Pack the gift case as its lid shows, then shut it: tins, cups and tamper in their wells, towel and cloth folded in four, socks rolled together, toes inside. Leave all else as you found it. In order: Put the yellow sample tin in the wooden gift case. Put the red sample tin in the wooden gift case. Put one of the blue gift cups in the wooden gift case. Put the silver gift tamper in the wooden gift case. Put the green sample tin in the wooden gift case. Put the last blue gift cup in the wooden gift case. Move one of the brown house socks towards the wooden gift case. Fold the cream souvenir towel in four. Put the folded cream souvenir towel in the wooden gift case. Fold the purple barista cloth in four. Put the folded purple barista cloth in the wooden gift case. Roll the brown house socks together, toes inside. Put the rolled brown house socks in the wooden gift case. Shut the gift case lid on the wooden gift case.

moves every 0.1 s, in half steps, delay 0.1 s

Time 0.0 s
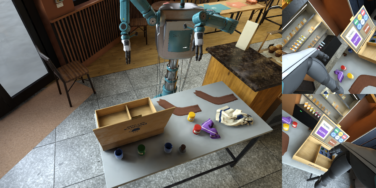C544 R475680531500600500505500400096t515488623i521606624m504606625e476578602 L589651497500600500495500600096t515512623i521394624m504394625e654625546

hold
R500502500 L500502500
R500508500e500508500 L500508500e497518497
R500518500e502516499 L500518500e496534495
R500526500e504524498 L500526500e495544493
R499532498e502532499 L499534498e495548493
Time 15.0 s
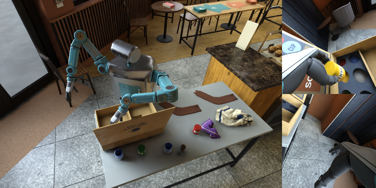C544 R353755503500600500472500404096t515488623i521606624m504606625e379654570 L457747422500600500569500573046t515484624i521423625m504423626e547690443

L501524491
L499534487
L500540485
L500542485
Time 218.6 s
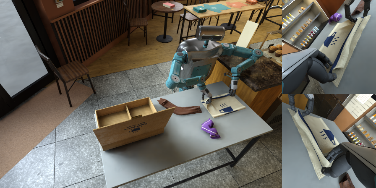C544 R646785516500600500570500428028t515525624i521568625m504569626e562720506 L710785538500600500510500600028t515475624i521432625m504432625e772722604

R501474497e504476498 L501474497
R506462493500504500500 L505462491500496500500
R511450485500506500500 L507450484500494500500
R517440478500508500500 L511440478500492500500e500464489
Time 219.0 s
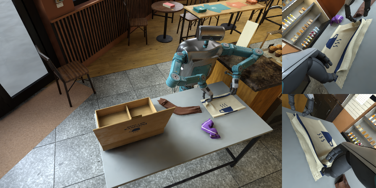C544 R646778515500600500569500428028t515525624i521568625m504569626e562715506 L710778537500600500509500600028t515475624i521432625m504432625e772720604

R519438477500510500500 L513438475500490500500
R514450481500508500500 L511450478500492500500
R510468487500506500500 L507468486500494500500
R506484493 L504484494
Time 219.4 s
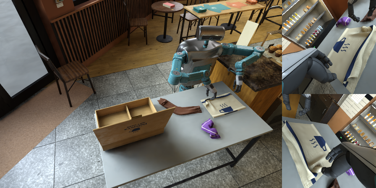C544 R649766511500600500564500423028t515525624i521568625m504569626e564708505 L712766532500600500503500600028t515475624i521432625m504432625e772713602

hold
hold
hold
R510502504500494500500t500501500i500499500m500498499 L502502495500506500500t500498500i500501500
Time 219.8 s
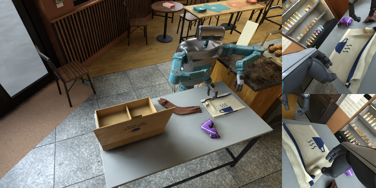C544 R650764510500600500563500423028t515525624i521568625m504569626e565706505 L713764532500600500501500600028t515475624i521432625m504432625e772712601

R523502510500488500500t501507499i500495499m500496499 L507504486500514500500t501492498i500505499m500502499
R543502515500480500500t500502500i500499500m500499500e534494493 L512508478502522499500t500498500i500501500m500501500
R559504521500472500500t500508498i500495499m500497499e551494492 L516510470502530499500t501492498i500505499m500503499
R565504525500470500500t499498500i500501500m500501500e553498491 L516508465500534500500t500503501i500499501m500501501
